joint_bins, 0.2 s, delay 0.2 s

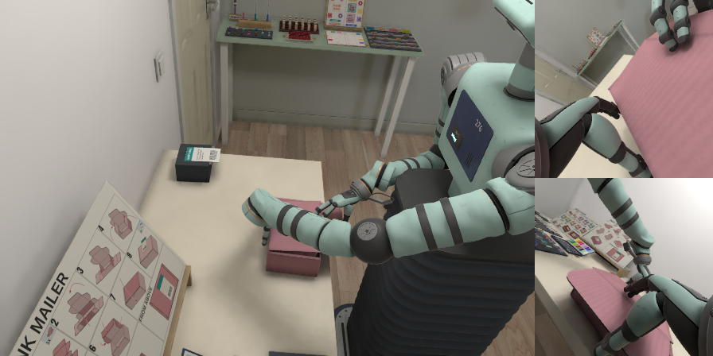R joints -13 11 -37 120 4 -44 35, 331 -19 83, 32 37 -87, 87 25 42, 81, tips 13 -11 103, 18 89 104, 3 88 106. L joints 60 15 -61 46 114 -67 -50, 509 -11 55, 0 0 -100, 7 100 0, 81, tips 13 11 103, 18 -89 104, 3 -90 105. Torso joints 341. Base. Camera 521 780 907, 0 -77 -64, -100 -5 6

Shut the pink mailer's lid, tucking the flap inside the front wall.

128 129 129 125 120 144 126 255 128 128 128 128 128 128 128 128 128 128 128 128 129 128 128 128 255 128 128 128 128 128 128 128 128 128 128 128 128 128
